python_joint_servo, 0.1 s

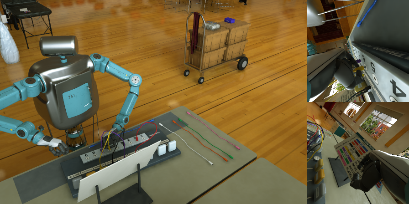R joints 75 90 -83 119 76 -21 11, 472 -350 293, 34 16 -93, 84 39 38, 10, tips 17 30 106, 18 65 108, 7 44 74. L joints 71 30 -123 93 55 15 -63, 403 -8 63, 64 -54 -54, 64 77 0, 1, tips 17 -35 106, 19 -56 107, 6 -46 62. Torso joints 391. Base. Camera 1467 -822 1244, -55 65 -53, 76 65 0
right.servo_j([1.317, 1.577, -1.447, 2.071, 1.318, -0.369, 0.188])
right.gripper.move(0.010)
right.move_thumb(0.017, 0.030, 0.106)
right.move_index(0.018, 0.065, 0.108)
right.move_middle(0.007, 0.044, 0.074)
left.servo_j([1.247, 0.517, -2.152, 1.621, 0.962, 0.263, -1.106])
left.gripper.move(0.001)
left.move_thumb(0.017, -0.035, 0.106)
left.move_index(0.019, -0.056, 0.107)
left.move_middle(0.006, -0.046, 0.062)
torso.move(0.391)
base.move(0.000, 0.000, 0.000)

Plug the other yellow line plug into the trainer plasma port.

right.servo_j([1.318, 1.577, -1.446, 2.072, 1.318, -0.373, 0.189])
right.gripper.move(0.009)
right.move_index(0.017, 0.064, 0.108)
right.move_middle(0.006, 0.044, 0.074)
left.servo_j([1.242, 0.525, -2.155, 1.622, 0.972, 0.264, -1.122])
left.gripper.move(0.000)
left.move_thumb(0.019, -0.048, 0.100)
left.move_index(0.022, -0.042, 0.098)
left.move_middle(0.007, -0.046, 0.062)
torso.move(0.390)
